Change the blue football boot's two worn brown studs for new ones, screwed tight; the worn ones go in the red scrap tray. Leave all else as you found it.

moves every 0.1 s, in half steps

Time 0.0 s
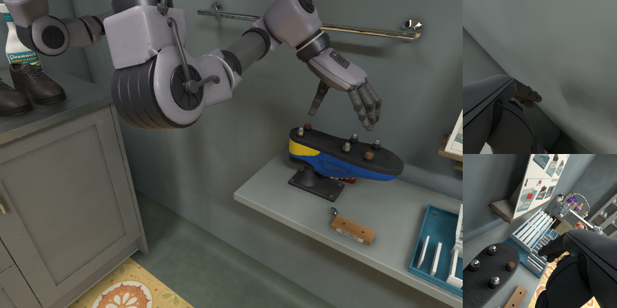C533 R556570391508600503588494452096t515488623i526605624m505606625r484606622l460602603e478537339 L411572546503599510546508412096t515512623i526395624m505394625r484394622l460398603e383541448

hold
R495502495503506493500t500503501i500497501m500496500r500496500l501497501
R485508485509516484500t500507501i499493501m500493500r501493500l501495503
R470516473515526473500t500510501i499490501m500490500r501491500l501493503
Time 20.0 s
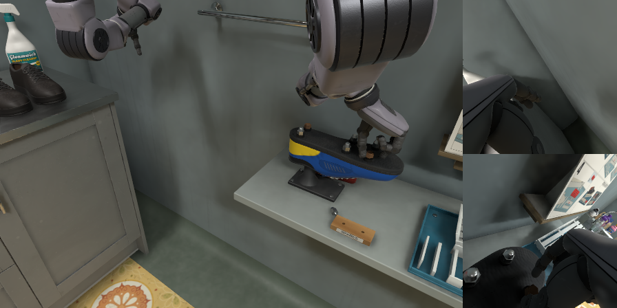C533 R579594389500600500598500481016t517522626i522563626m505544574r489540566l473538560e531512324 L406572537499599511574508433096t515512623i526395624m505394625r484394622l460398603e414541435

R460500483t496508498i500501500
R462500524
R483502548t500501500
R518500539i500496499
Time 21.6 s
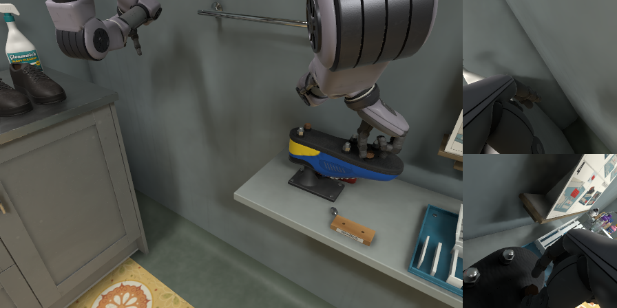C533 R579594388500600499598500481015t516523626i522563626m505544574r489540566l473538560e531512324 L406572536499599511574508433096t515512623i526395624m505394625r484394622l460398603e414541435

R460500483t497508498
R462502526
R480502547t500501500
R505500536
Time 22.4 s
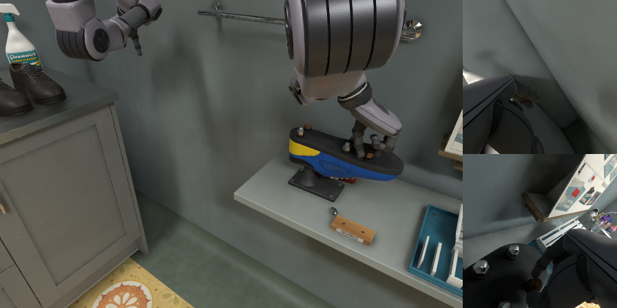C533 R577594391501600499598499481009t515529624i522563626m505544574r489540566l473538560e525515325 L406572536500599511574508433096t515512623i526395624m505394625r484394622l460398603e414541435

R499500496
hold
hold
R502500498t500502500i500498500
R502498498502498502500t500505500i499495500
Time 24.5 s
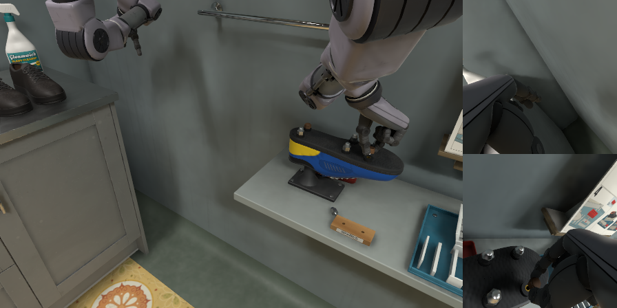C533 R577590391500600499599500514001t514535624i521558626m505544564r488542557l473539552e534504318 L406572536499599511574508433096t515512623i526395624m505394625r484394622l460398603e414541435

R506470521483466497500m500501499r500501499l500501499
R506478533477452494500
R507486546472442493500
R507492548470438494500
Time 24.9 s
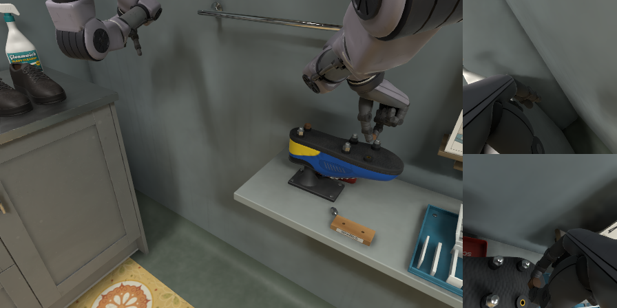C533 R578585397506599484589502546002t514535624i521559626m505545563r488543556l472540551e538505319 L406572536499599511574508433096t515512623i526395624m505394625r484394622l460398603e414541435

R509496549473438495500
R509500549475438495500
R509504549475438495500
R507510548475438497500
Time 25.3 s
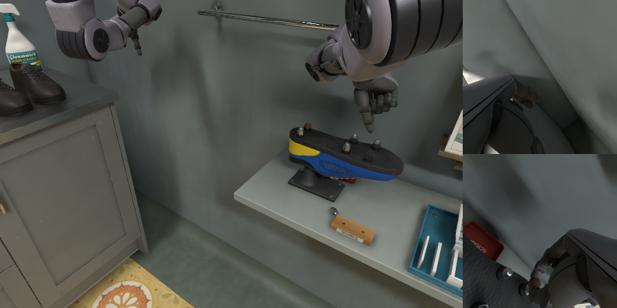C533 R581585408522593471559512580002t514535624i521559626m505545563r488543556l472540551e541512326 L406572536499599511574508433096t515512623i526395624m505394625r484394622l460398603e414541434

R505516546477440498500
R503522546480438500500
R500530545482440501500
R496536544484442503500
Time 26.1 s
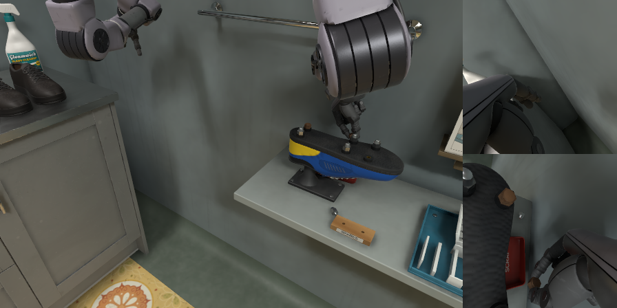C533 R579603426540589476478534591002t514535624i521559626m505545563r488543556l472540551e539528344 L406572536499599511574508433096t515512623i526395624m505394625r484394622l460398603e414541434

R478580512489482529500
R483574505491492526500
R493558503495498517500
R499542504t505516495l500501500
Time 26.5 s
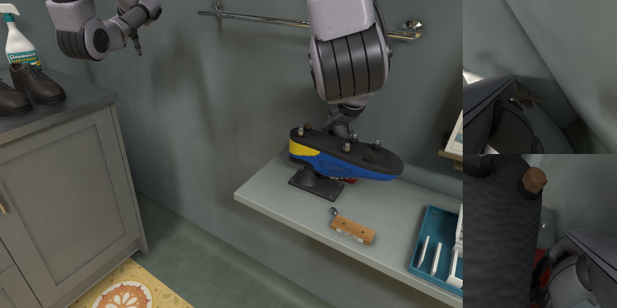C533 R575619428526593473464535587002t514535624i521559626m505545563r488543556l472540551e540533355 L406572536499599511574508433096t515512623i526395624m505394625r484394622l460398603e414541434

R501522504
R500508500
hold
hold
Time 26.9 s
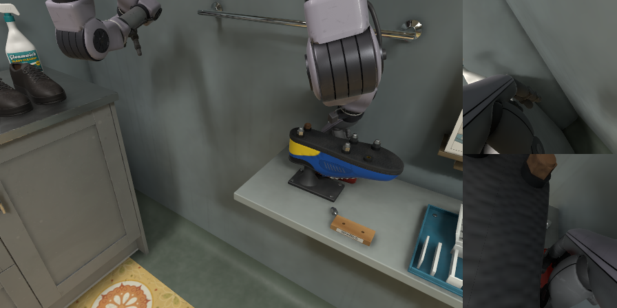C533 R575622428525593473464535587002t515534624i521559626m505545563r488543556l472541551e539534357 L406572536499599511574508433096t515512623i526395624m505394625r484394622l460398603e414541435

R502506502
R503516504498500502500
R505522505
R505524507
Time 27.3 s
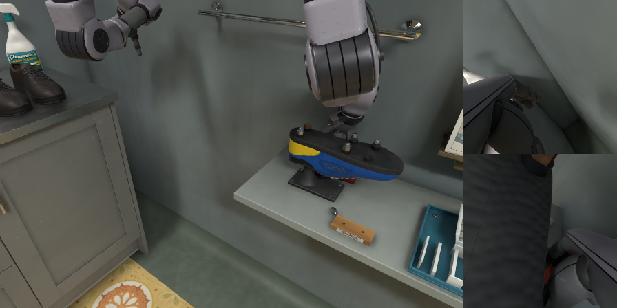C533 R575625429524593473464535586002t515534624i521559626m505545563r488543556l472541551e540535359 L406572536499599511574508433096t515512623i526395624m505394625r484394622l460398603e414541434

R503522506
R503516504
R502512502
R502508502
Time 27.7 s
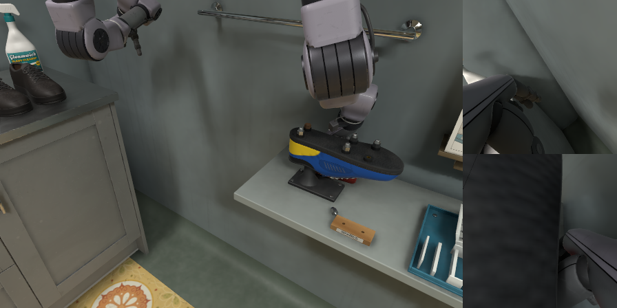C533 R576629429524593473464535586002t515534624i521559626m505545563r488543556l472541551e539536363 L406572536499599511574508433096t515512623i526395624m505394625r484394622l460398603e414541435

hold
hold
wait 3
Rt502508498i499491497
Rt500499500i500499500
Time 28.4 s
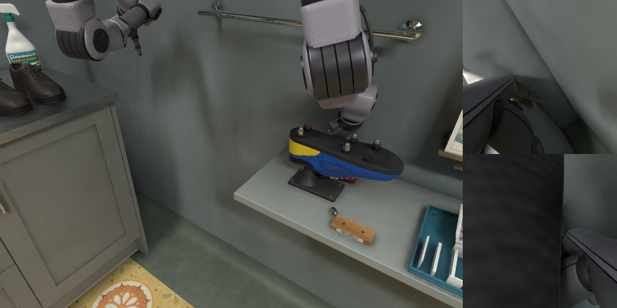C533 R576629430524593473464535586003t515534624i521559626m505545563r488543556l472541551e539536363 L406572536499599511574508433096t515512623i526395624m505394625r484394622l460398603e414541435

Ri500501500
hold
Rt501500500i500501500
Rt500499500i500501500
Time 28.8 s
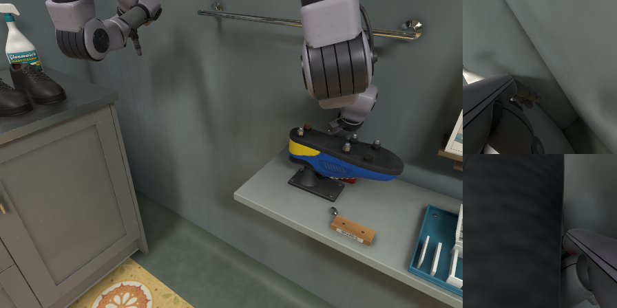C533 R576629430524593473464535586006t515532624i522561626m505545563r488543556l472541551e539536363 L406572536499599511574508433096t515512623i526395624m505394625r484394622l460398603e414541435

Rt500495500i500505500m500500501
Rt500494500i501506500m500499505r500498505l500498504
Rm500500506r500499505l500499504
Rm500500506r500500506l500499504
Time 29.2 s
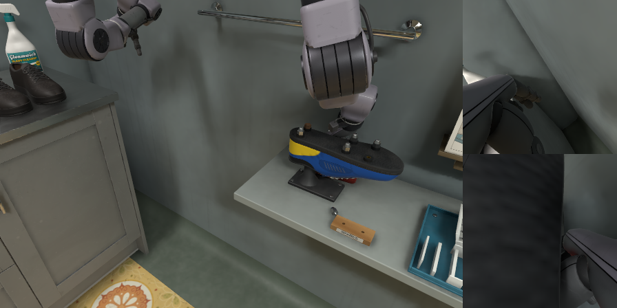C533 R576629430524593473464535586014t515527625i522567626m505544568r488541560l472539555e539536363 L406572536499599511574508433096t515512623i526395624m505394625r484394622l460398603e414541435

Rm500500506r500499505l500499504
Rm500499505r500499505l500499504
Rr500499503l500499503
hold
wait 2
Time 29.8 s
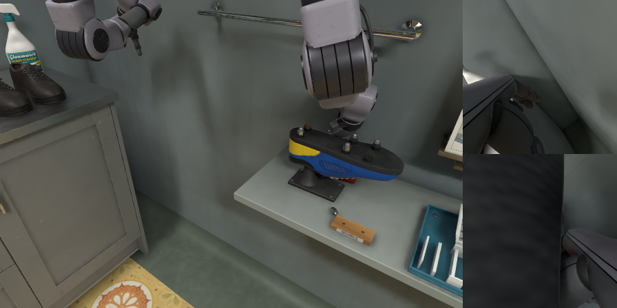C533 R576629430524593473464535586014t515526624i522567626m505543574r489540566l473538559e539536363 L406572536499599511574508433096t515512623i526395624m505394625r484394622l460398603e414541435

R497488496
R494464491
R490440492501498496500
R487426498504494489500
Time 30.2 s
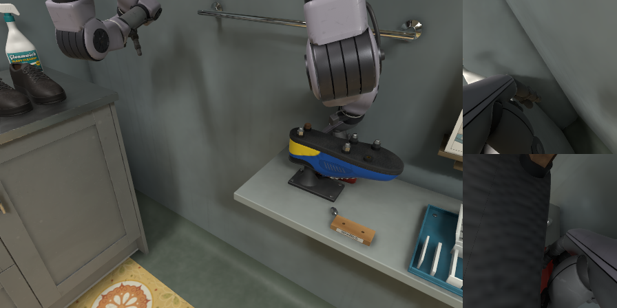C533 R575622429526593473464535586014t515526624i522567626m505543574r489540566l473538559e540534357 L406572536500599511574507433096t515512623i526395624m505394625r484394622l460398603e414541435

R481414508508496480500
R474402513515502471500
R461402512521520472500
R452412503526544485500
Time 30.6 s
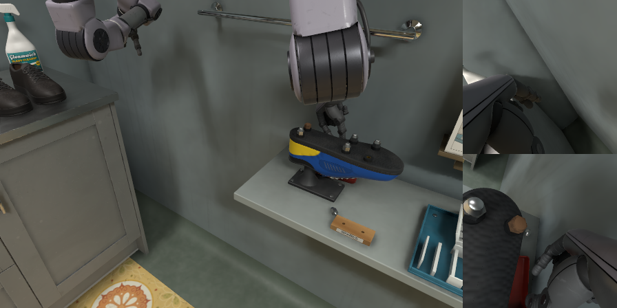C533 R570602431541589481473531591014t515526624i522567626m505543574r489540566l473538559e529531347 L406572536500599511574507433096t515512623i526395624m505394625r484394622l460398603e414541435

R446430496531562502500
R449450489534566516500
R453466487533562522500
R459480486530558529500
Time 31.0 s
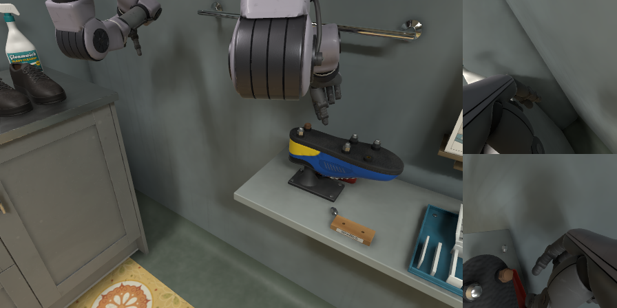C533 R558590429525596487517509598014t515526624i522567626m505543574r489540566l473538559e511527340 L406572536500599511574508433096t515512623i526395624m505394625r484394622l460398603e414541434

R463490489526552530500
R472498491521542526500
R478510494516532521500
R487524496509518513500
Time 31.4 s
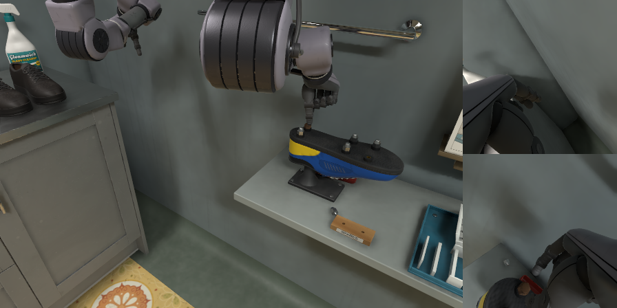C533 R551589427503600498547500588014t515526624i522567626m505543574r489540566l473538559e505523336 L406572536499599511574508433096t515512623i526395624m505394625r484394622l460398603e414541435

R494524499503508506500
R498514500
hold
hold
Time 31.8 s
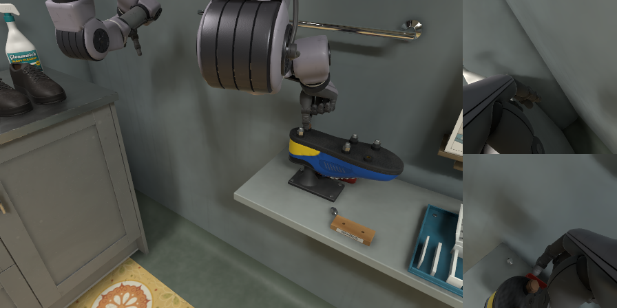C533 R550593427501600500550500587014t515526624i522567626m505543574r489540566l473538559e504523336 L406572536499599511574508433096t515512623i526395624m505394625r484394622l460398603e414541435

hold
R502502500500500502500t500504500i499495500
R502504500t500506500i499493500
R502506500i499493500
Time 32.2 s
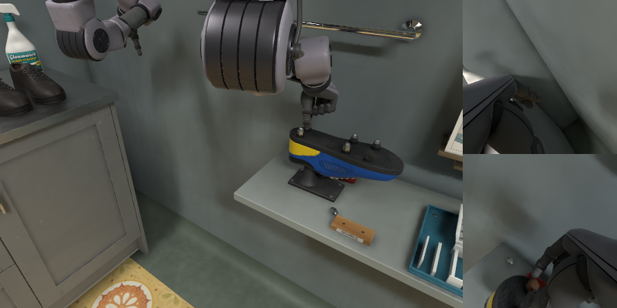C533 R550593427500600500550500587007t515530625i522562626m505543574r489540566l473538559e505523336 L406572536500599511574508433096t515512623i526395624m505394625r484394622l460398603e414541435

Rt500505500i499493499
Rt500505500i499493499
Rt501505499i500494498
R500502500t502515494i499484493m500500498r500500498l500500498
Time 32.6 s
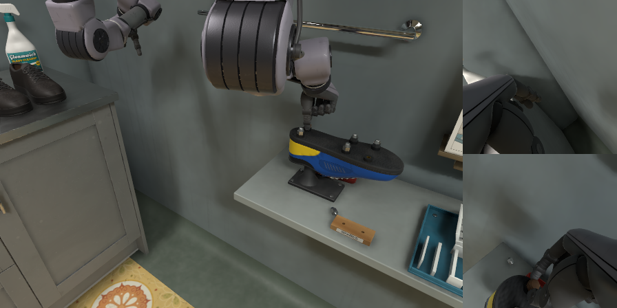C533 R550594427500600500550500587003t514532625i521558626m505543574r489540566l473538559e505523336 L406572536499599511574508433096t515512623i526395624m505394625r484394622l460398603e414541435

Rt503525489i498475487m500500497r500500497
R500500500500496500500t504528488i498473486m500500497r500500497l500500497
R500500500500492500500m500500497r500500497
R502498500500486500500m500500497r500500497l500500498
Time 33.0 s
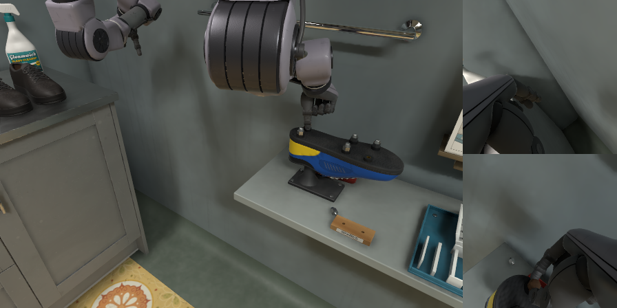C533 R550594427500600500546500589001t513534624i521557625m505544570r489540562l473538556e506523336 L406572536499599511574508433096t515512623i526395624m505394625r484394622l460398603e414541435

R502498500500476500500m500500497r500500497l500500498
R502500502500458500500m500500497r500501497l500500498
R500500502500442500500
R500500502500436500500m500500497r500501498l500501498
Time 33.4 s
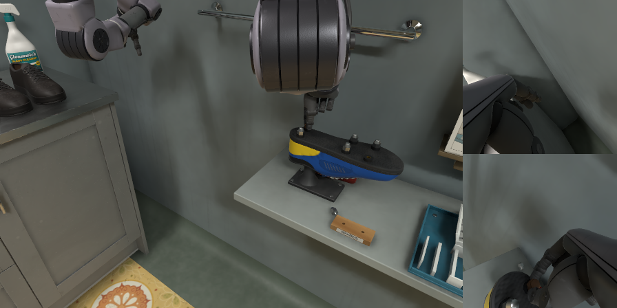C533 R550594428501600500514500599002t515533624i521557625m505544566r488541558l473538554e518522332 L406572536499599511574507433096t515512623i526395624m505394625r484394622l460398603e414541435

R500500502500434502500
R500500502500434502500m500500497r500501498l500501498
R500500502500436502500
R500498502500444502500
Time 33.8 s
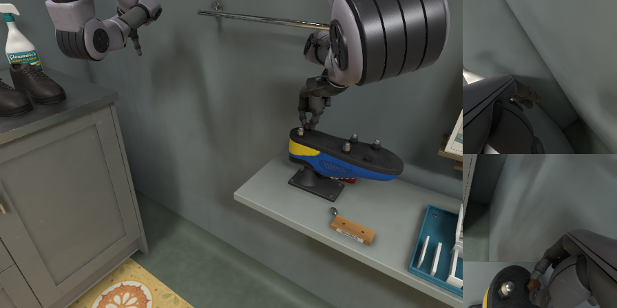C533 R550594428500600500467500594001t512534624i521557625m505544563r488542556l472539551e540518332 L406572536499599511574508433096t515512623i526395624m505394625r484394622l460398603e414541435

R503498504500452500500t507527489m500501499r500501500l500501499
R503500504500472500500
hold
hold
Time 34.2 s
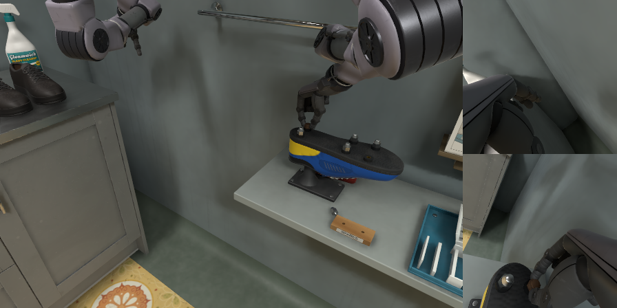C533 R550594428500600500451500587002t513534624i521557625m505545562r488543556l472540551e548517334 L406572536499599511574508433096t515512623i526395624m505394625r484394622l460398603e414541435

R502498502t504521492i498480491
Rt501507498i499493498
Rt500499500i500501500
hold
Rt500499500
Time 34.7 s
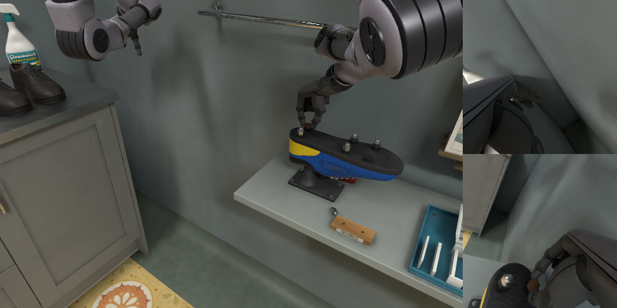C533 R550594428500600500451500587005t513532624i521559626m505545562r488543556l472540551e549517334 L406572536499599511574508433096t515512623i526395624m505394625r484394622l460398603e414541435

R502498502i500500499
R509500506t500498500i500502500
R518500511t500496500i500504500
R521500504t500497500
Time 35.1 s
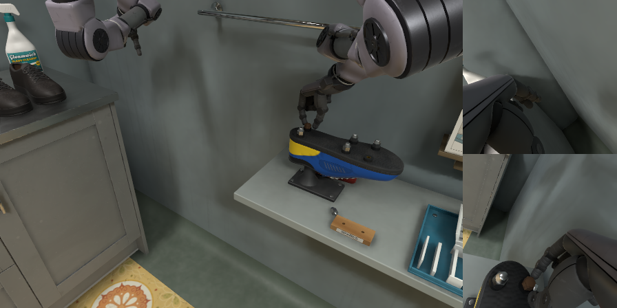C533 R552594430500600500451500587008t513530624i522561625m505545562r488543556l472540551e551517335 L406572536499599511574508433096t515512623i526395624m505394625r484394622l460398603e414541434

R514500489t501499500i500503500m500499504r500499503l500499503
R492500471m500499506r500498506l501498505
R470500463t502501500m500500506r500497507l501498506
R459502488m500500506r500499505
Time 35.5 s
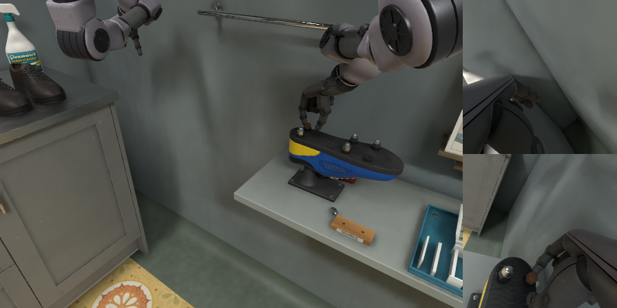C533 R551593425500600501452499587013t514529624i522569626m505544568r489541562l473538555e552513332 L407572536500599511574508433096t515512623i526395624m505394625r484394622l460398603e414541435

R463502521t501500500i500494499l500500502
R495498546m500500503r500500501l500500502
R525498544m500500502r500500501
R541498512i500501500
